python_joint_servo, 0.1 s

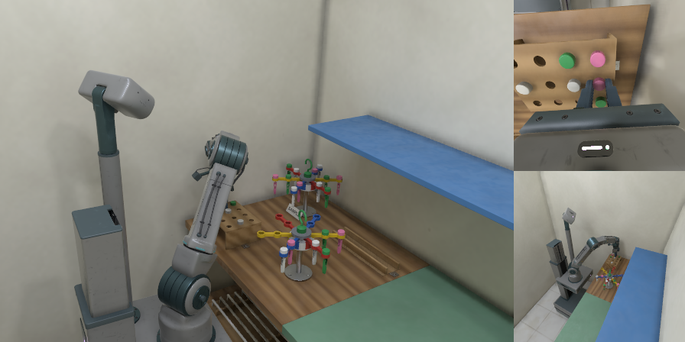R joints -27 30 42 92 -28 64 72, 367 443 87, 11 1 -99, -10 100 0, 21. Torso joints 377. Base. Camera -287 -1035 934, 43 81 -40, 89 -46 3
arm.servo_j([-0.477, 0.530, 0.735, 1.612, -0.495, 1.110, 1.256])
arm.gripper.move(0.021)
torso.move(0.377)
base.move(0.000, 0.000, 0.000)

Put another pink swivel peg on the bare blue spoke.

arm.servo_j([-0.473, 0.516, 0.740, 1.600, -0.482, 1.131, 1.244])
arm.gripper.move(0.000)
